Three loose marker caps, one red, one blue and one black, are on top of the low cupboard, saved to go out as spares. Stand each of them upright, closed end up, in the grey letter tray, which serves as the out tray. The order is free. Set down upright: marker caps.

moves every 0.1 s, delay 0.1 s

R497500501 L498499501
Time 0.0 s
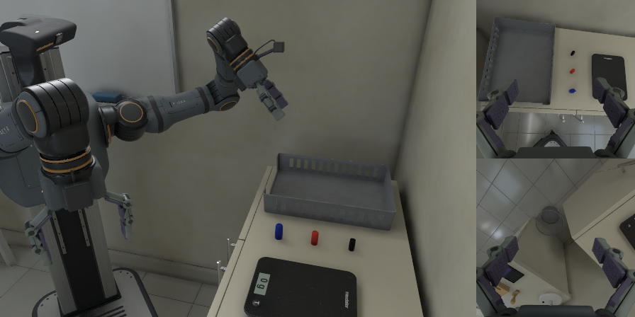C528 R442600364500600500587500550106e381570411 L528585467562575478481488403106e488596539

R497498501e501501499 L498497501e500499500
R497495501e501497499 L498494501e500495500
R498489501e501491499 L499488501e500490500
R498483502e501485499 L499482500e500484499
R498477502e501480499 L499477500e501479499
R497473502e502481497 L498472500e496467506
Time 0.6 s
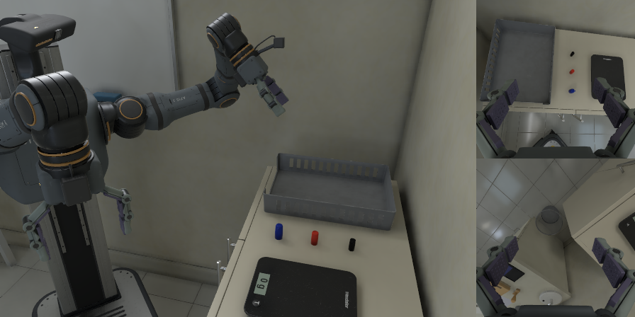C528 R442597364500600500587500550106e381567411 L528581467562575478481488403106e488593539

R497468501e501479497 L498467500e487451516
R497467501e501477498 L498465501e484446518
R497468501e500474499 L498467501e488453512
R497471501e500475499 L498470500e498469502
R498472501e500475500 L499471499e498470501
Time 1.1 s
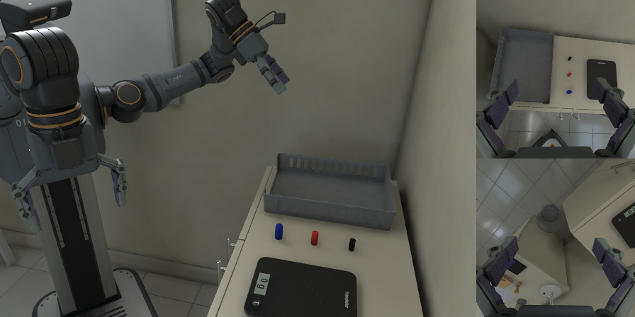C528 R442583364500600500587500550106e382555410 L528568467563575478481488403106e483573544

R499473500e500475500 L499471499e500473500
R498472501e500475500 L498471500e500474500
R497472501e501475499 L497471501e503478498
R497472501e501475500 L498472501e503478497
R498472501e500475500 L499471500e499471501
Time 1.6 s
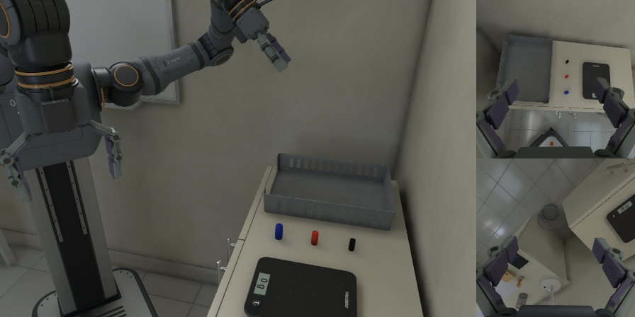C528 R442571364500600500587500550106e382543410 L528555467562575478481487403106e483560544

R498472501e501475500 L499471500e500473500
R498472501e500474500 L498471500e499471501
R497472501e500474500 L498471500e500473500
R497472501e501475500 L498471500e501475499
R497473501e501475500 L498471501e502476498
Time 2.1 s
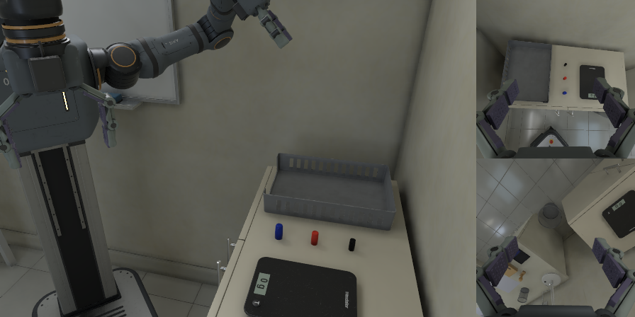C528 R442558364500600500587500550106e382530410 L528543467562575478481487403106e483548544

R498473501e501475500 L498472501e502477498
R498473501e501475499 L499473500e504479497
R497475502e501476499 L498475500e511491489
R497480502e500473502 L498479500e517504480
R497486501e500479502 L498485500e513504484
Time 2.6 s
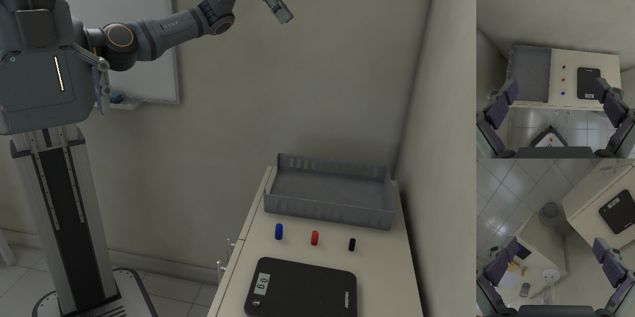C528 R442546364500600500587500550106e382518410 L528531467562575478481487403106e485538543

hold
hold
hold
L498498502
R497499502
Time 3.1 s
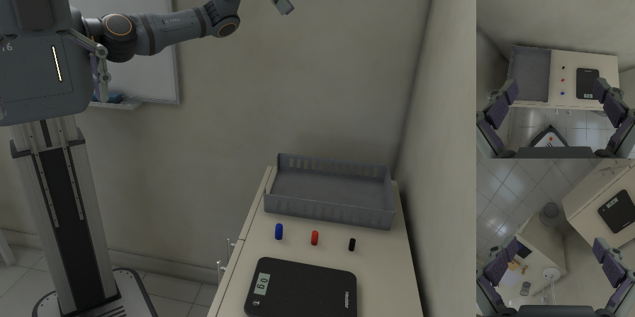C528 R442543363500600500587500550106e381512411 L528527466562575478481488403106e488539539

hold
hold
L501506494500500499500
L506515486501501498500e502503496
Re500499500 L511529476502501498500e507513489
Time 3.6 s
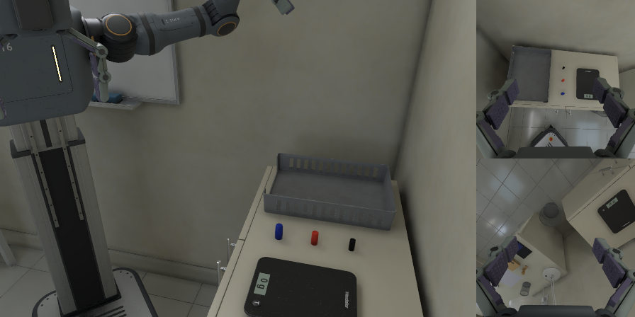C528 R443543363500600500587500550106e381513411 L529528466562575478481488403106e488539539

L515539469502502497500e505507493
L515547466502502497500e504508493
L513551467502503496500e508528484
L509553469502504497500e509538481
L506555471501504497500e507543481
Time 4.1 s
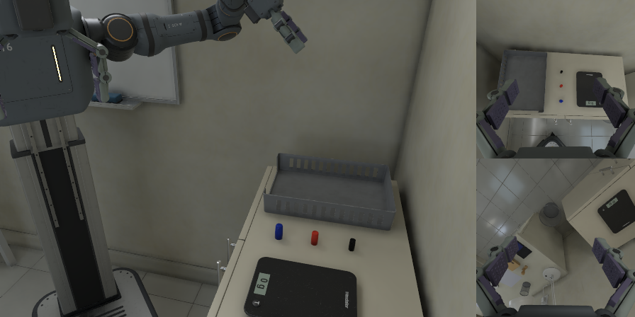C528 R443543363500600500587500550106e382513411 L535546453565573480478492403106e490543535

L504557475501504497500e502531489
Re500499501 L500558478501504497495e499533493
L497559482501504497500
L494560485501504498479
L491562489501504498500
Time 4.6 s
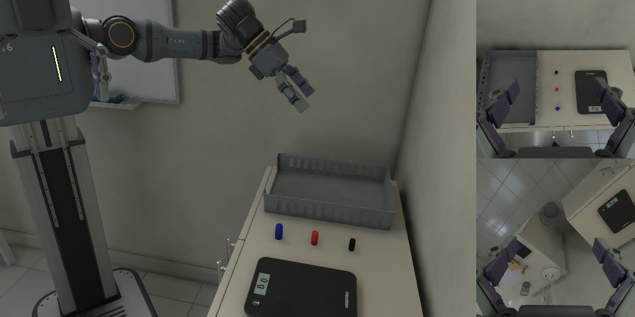C528 R443543363500600500587500550106e381512411 L538575440567571477472496404099e491561530

L488562491501505499469
L485562495501505498500
L483561499500505499472
L479560503500505499500
L477558506500505500492
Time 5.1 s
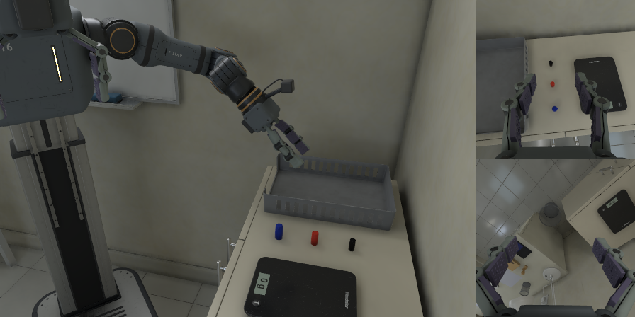C528 R443543363500600500587500550106e381513411 L533601437567569474466498406054e486573532

L474557510501505500500
L472555513501504500500
L471552515501504500500
L471547516501504500500
L475538516501504500500
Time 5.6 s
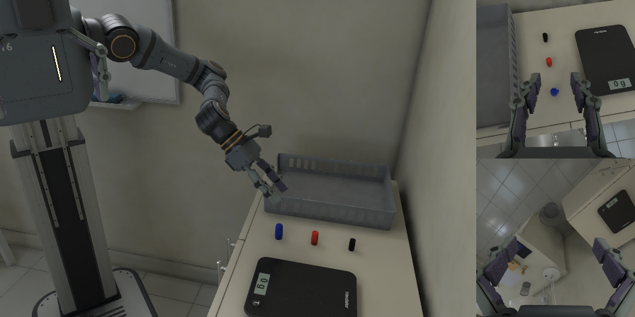C528 R443543363500600500587500550106e381513411 L522627441566569470459499409046e476585539

L479527514
L487516509
L493506504500501501500
hold
hold
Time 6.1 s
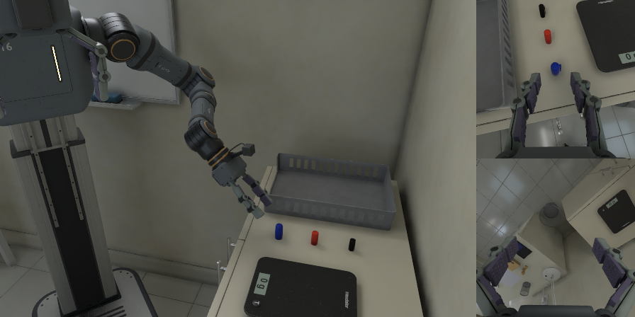C528 R442543364500600500587500550106e382513411 L514639446565569468456500410046e468590545

L499499501
hold
L503504499
L508512496
L515520493
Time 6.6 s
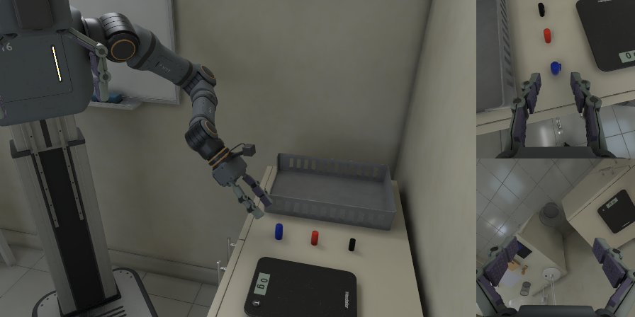C528 R442543364500600500587500550106e382513411 L515640446564570468455500411046e467592544

L518526492
L518525491
L515523492
L511516494
L508511496
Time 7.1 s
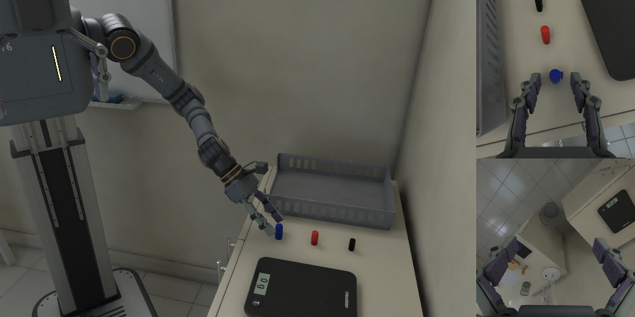C528 R443543363500600500587500550106e382513411 L523650442564570468455500411046e459603537

L504506498
hold
hold
L499499501500500499460
L499499501500500500460
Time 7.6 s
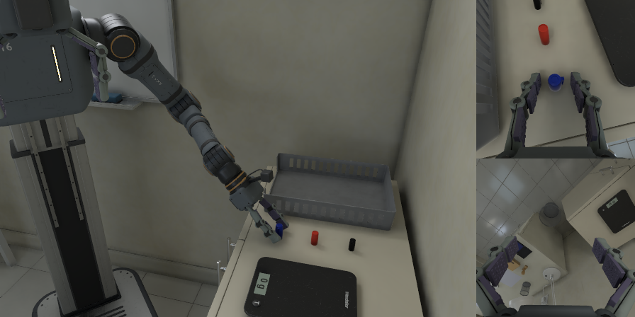C528 R443543363500600500587500550106e382513411 L525654441564570468455500411046e457605534

L499499501500500500460
L499498500500500500460
L499498500500500500464
hold
hold
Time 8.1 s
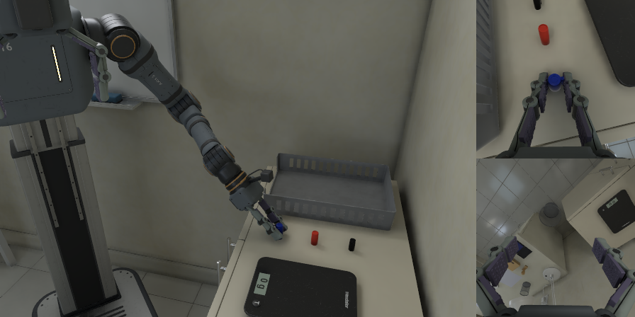C528 R443543363500600500587500550106e382513411 L525654441564570468455500411022e457605534

hold
hold
L499494501
L499488501
L498481501
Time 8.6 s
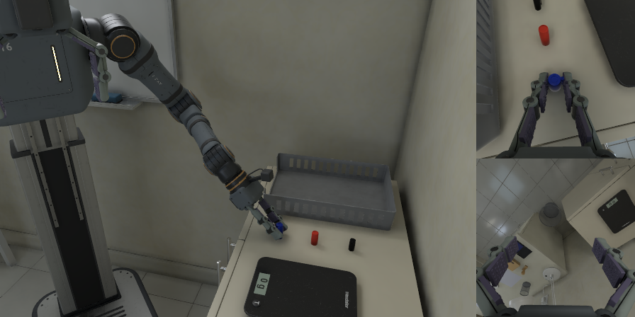C528 R443543363500600500587500550106e382513411 L525653441564570468455500411022e458605535

L498476500
L499480500
L499488500
hold
hold
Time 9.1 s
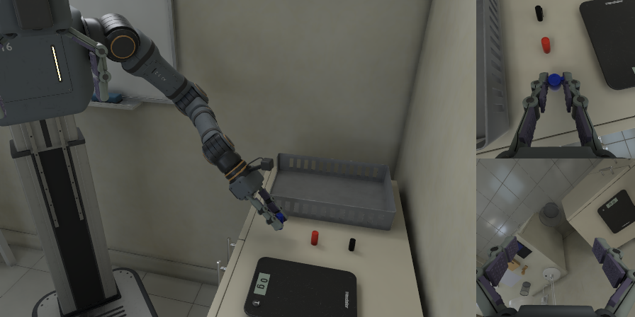C528 R443543364500600500587500550106e382513411 L525646441564570468455500411022e463600537

hold
hold
L499498501
L498497501
hold
hold
L499498501
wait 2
L504488501500497499500
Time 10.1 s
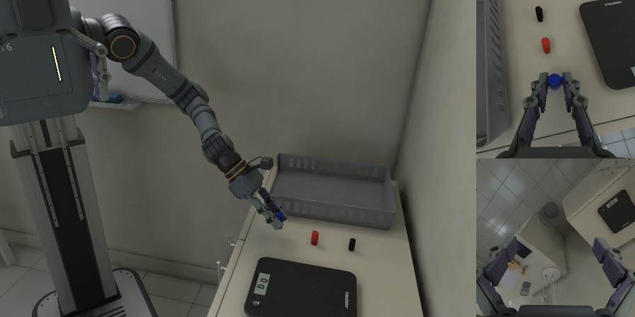C528 R443543363500600500587500550106e382513411 L525645441564570468455500411022e463600537

L510476502500494499500
L521466509500488500500
L529465519500484500500
L533471529500481500500
L532479536500480499500
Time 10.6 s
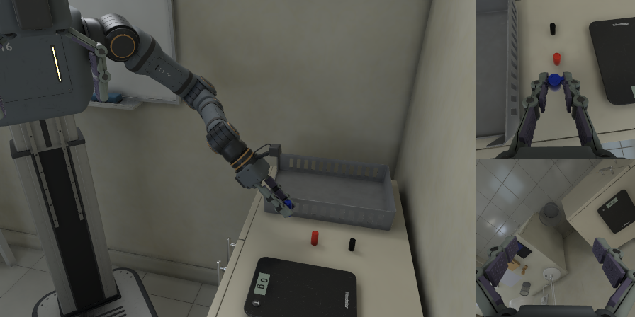C528 R442543363500600500587500550106e382513411 L531636444568570476466500406022e471593536

L530488540500479499500
R496499502 L527495541500479500500
L524500542501479500500
L522504542501479500500
L521508544501479500500
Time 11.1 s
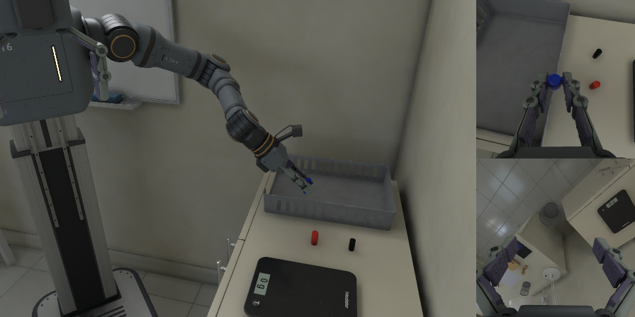C528 R443542364500600500587500550106e381513411 L545631460572570498498499400022e481578539

L519512545500479500500
L518516546500480499500
L516521545500481499500
L512525538500484500500
L507528529500488500500
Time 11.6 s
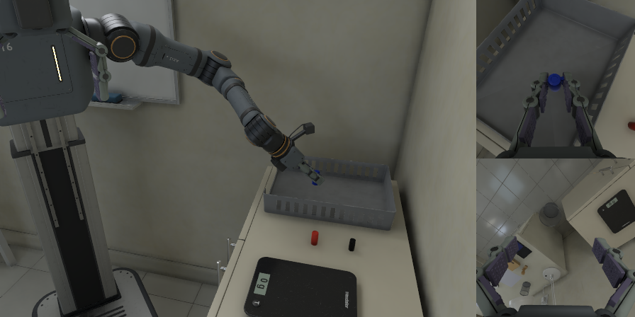C528 R443543364500600500587500550106e381513411 L555638480569569521529500404022e481577539

L503528518500493500500
L501526510
L499520503
L498514501
hold
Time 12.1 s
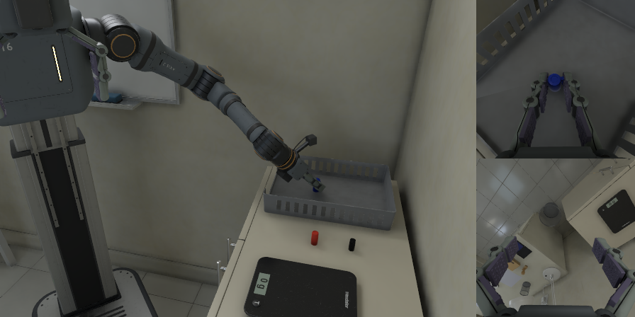C528 R443543363500600500587500550106e381513411 L558651489566570529540500408022e475588537

hold
hold
L499499500500500500524
hold
hold
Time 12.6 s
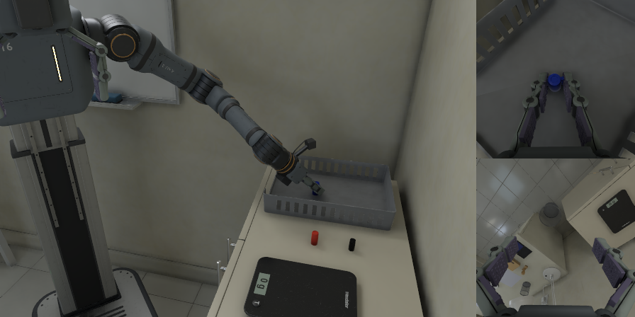C528 R443542364500600500587500550106e381513411 L558653488566570528540500408022e474590536

hold
L498498501
hold
hold
hold
L494487498
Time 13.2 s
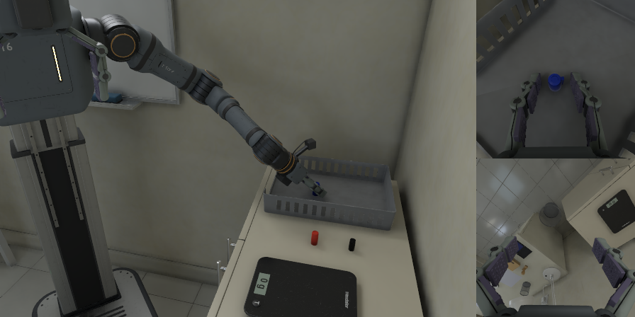C528 R443543364500600500587500550106e381513411 L558653488566570528540500408046e474590536

L490474494
L486461484500504499500
L486456475500508499500
L489461466500514499500
L492470462501518500500
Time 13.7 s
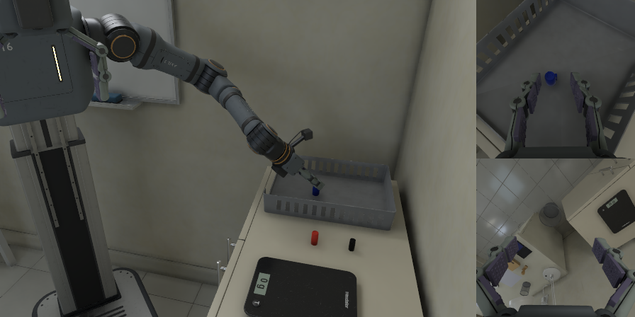C528 R443543364500600500587500550106e381513411 L554642483568569525536499407046e479581539

L494480461500521500500
L494486463500522499500
L493491464500522499500
L491494465500522499500
L489496465499522499500
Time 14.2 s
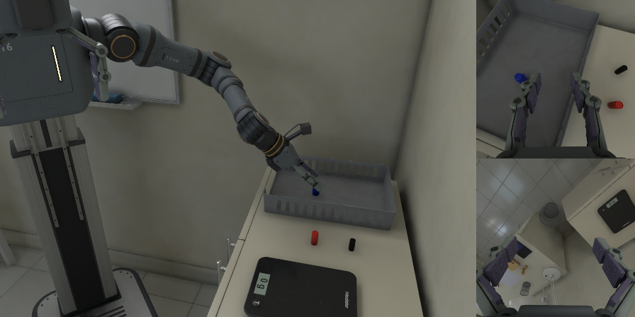C528 R443543363500600500587500550106e381513411 L551633466573568504506500400046e481577539

L487498466499521499500
L485501466499522499500
L482503466499522499500
L478507467500521499500
L475510470500519499500
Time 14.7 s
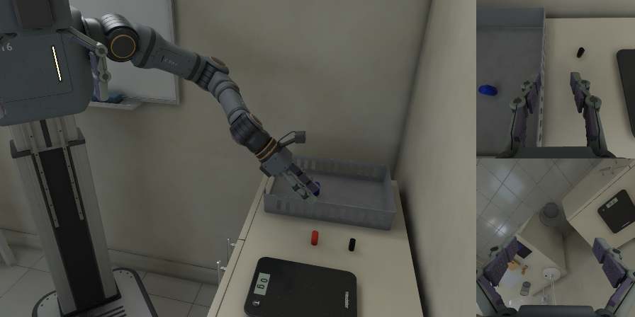C528 R443543363500600500587500550106e381513411 L546633450571567479472500404046e479581538

L476512479500515499500
L479513488499511499500
L486509496499506500500
hold
hold
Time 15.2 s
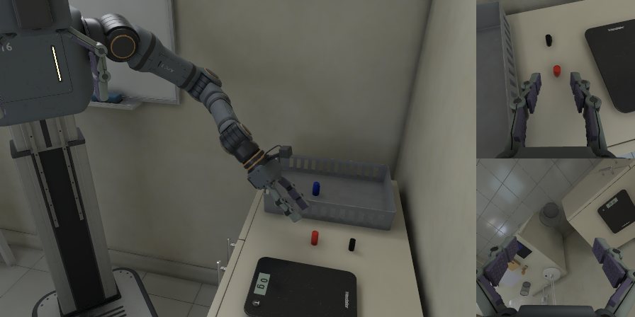C528 R442543363500600500587500550106e381513411 L536639441566566465452500412046e473589538

hold
L505507497
L511515494
L516523491
L518526490
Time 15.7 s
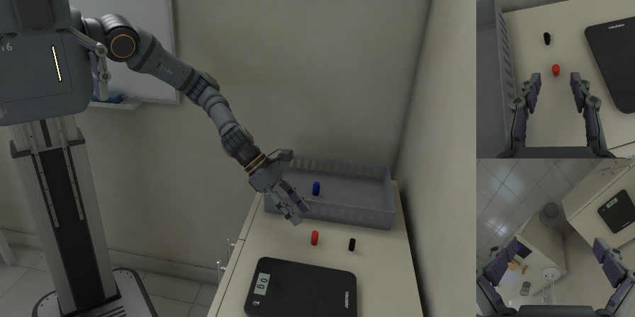C528 R442543364500600500587500550106e381513411 L538641440565567464452500412046e471593536

L517525490
L514522491
L510515494
L506510496
L503504498
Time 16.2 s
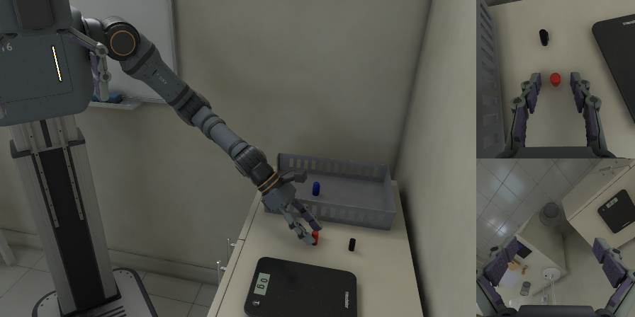C528 R443543363500600500587500550106e381513411 L546652436565567464452500412046e465604525

hold
hold
L499499501500500500460
L499499501500500500460
L499499501500500500460
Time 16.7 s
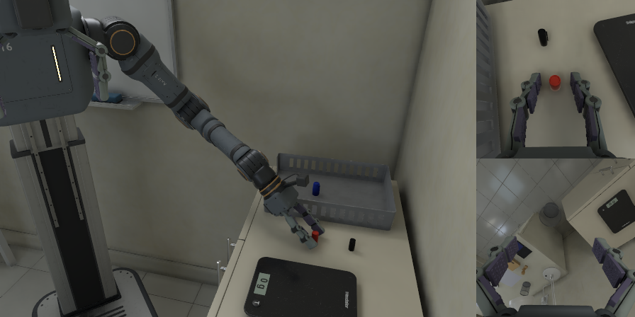C528 R443543364500600500587500550106e381513411 L547654435565567464452500412041e465605523

L499498501500500500460
hold
L498498500
hold
hold
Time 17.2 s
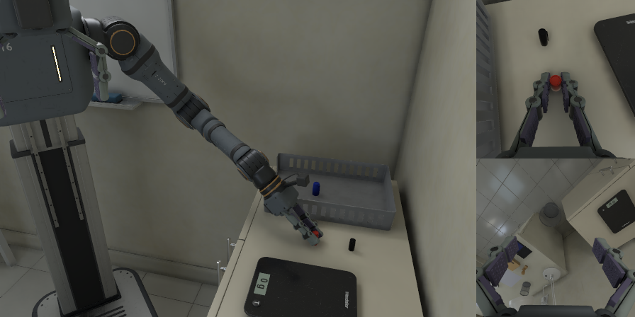C528 R443543364500600500587500550106e381513411 L547654435565567464452500412016e465605524

L499497501
L499492501
L499486501
L499479500
L499476500
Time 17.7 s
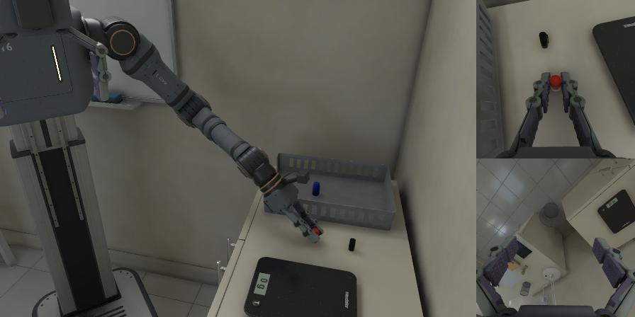C528 R443543364500600500587500550106e381513411 L547651435565567464452500412016e466604524

L499482501
hold
hold
L499498500
hold
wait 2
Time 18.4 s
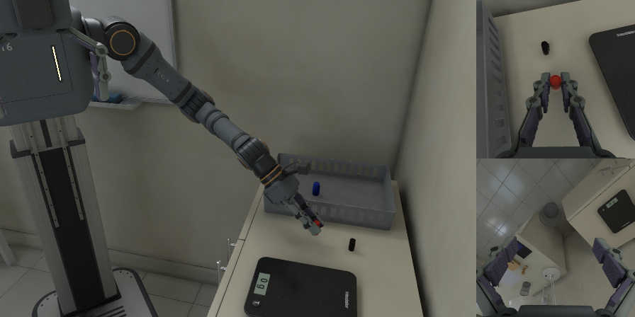C528 R443543363500600500587500550106e381513411 L547646435565567464452500412016e468601526

L500487503500498499500
L502475507500496499500
L509465519500492500500
L516464531500488500500
L524471543500484500500
L528480550501482500500
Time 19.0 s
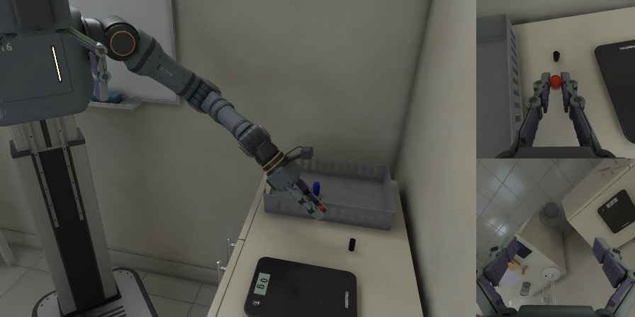C528 R442543363500600500587500550106e381513411 L550636441568567469459500409016e475592531

L530492554501480500500
L529499555501480500500
L528507554500480500500
L528512553500480500500
L526518550500482500500
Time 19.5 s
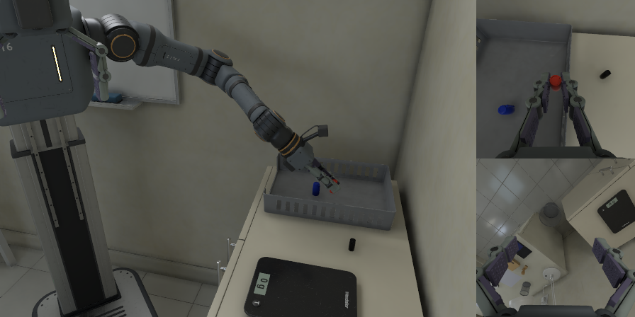C528 R443543363500600500587500550106e381513411 L563633463574567490487500401016e483574538

L523522545500484500500
L518527536501487499500
L512529527501490499500
L506529515
L501526507
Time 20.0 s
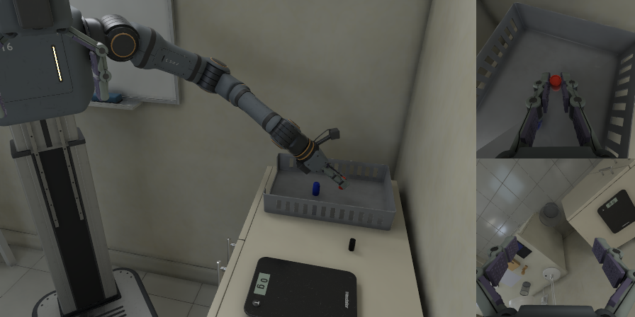C528 R443542364500600500587500550106e381513411 L574644482574567508511500401016e480582536

L499520502
L498514501
L498507500
hold
hold
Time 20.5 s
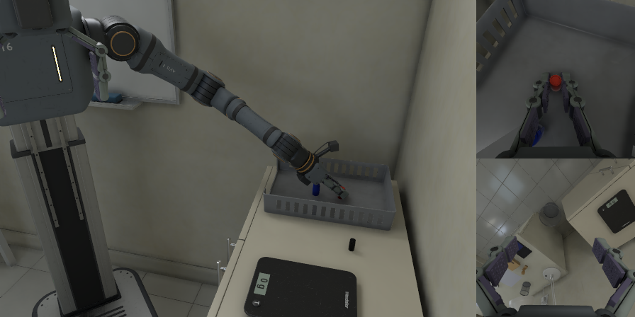C528 R443542363500600500587500550106e381512411 L575653484574567510513500401016e476590532

hold
L498500500500500501530
hold
hold
hold
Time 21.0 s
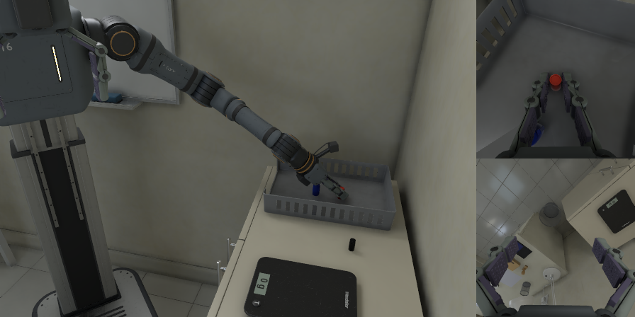C528 R443543364500600500587500550106e381513411 L575653484574567510513500401024e476590532

hold
hold
hold
hold
L499485500
L498471498
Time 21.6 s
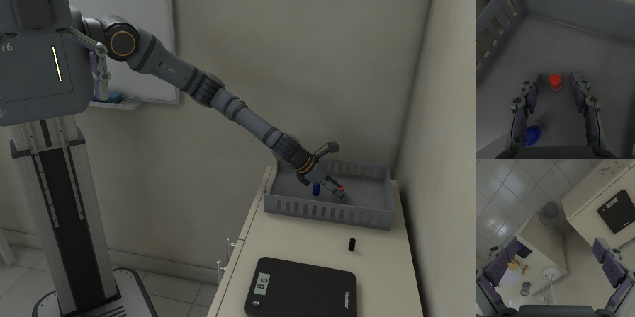C528 R443542364500600500587500550106e381513411 L575653484573567510513500401046e476590532

L494457487500503499500
L489453475500507499500
L485459460500512499500
L482469451500517499500
L480480446499520499500
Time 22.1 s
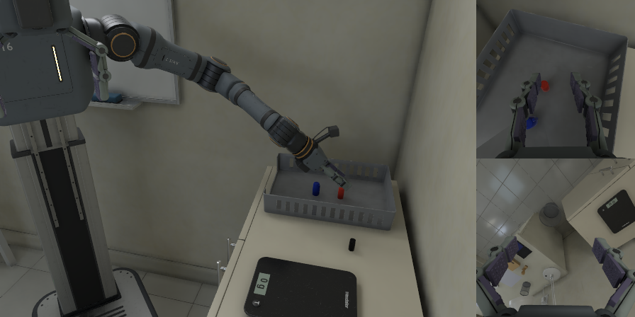C528 R442542364500600500587500550106e381513411 L572638476575566504506500400046e481579536

L479489446499522499500
L480495446499522499500
L480499446500522499500
L480504446499521499500
L480509449499519499500
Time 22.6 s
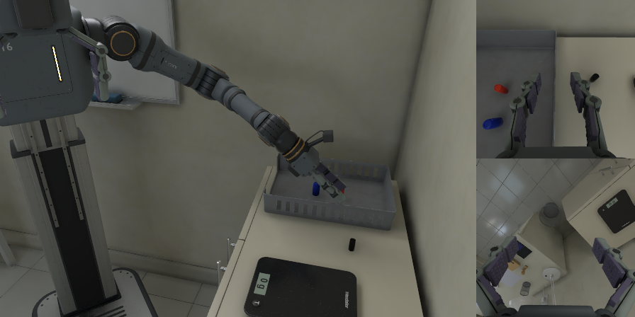C528 R443542364500600500587500550106e381513411 L564633452573565480474500404046e479587532

L484513460499514499500
L488514473500509499500
L493510487500505499500
hold
hold
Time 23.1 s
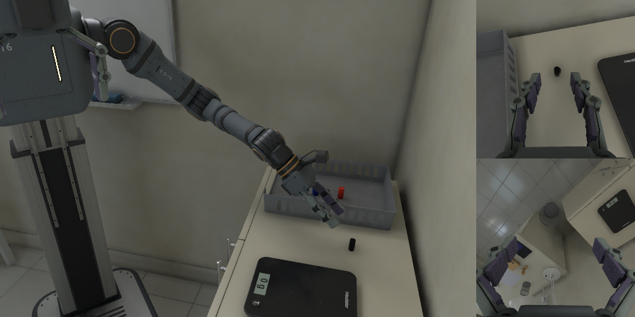C528 R443543363500600500587500550106e381512411 L558639435568565466455500411046e473599522

hold
L499499501
L500500500
L505507498
L511515495
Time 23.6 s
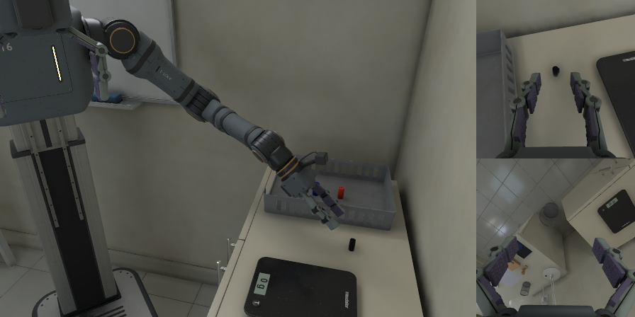C528 R443543364500600500587500550106e381513411 L558639435568564465454500411046e473599522

L516523492
L519526490
L517525491
L514521492
L510514494
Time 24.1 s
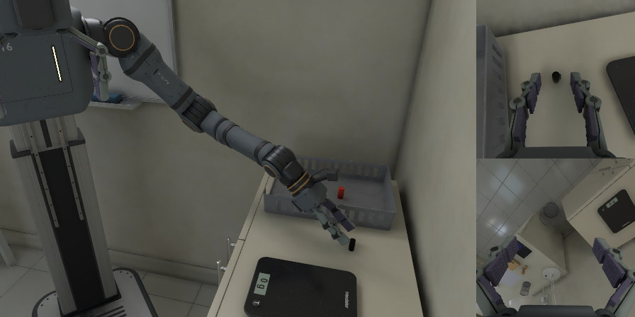C528 R443543363500600500587500550106e381513411 L565649431568565465454500411046e471603511

L506509496
hold
L500501500
hold
L499498501500500500460
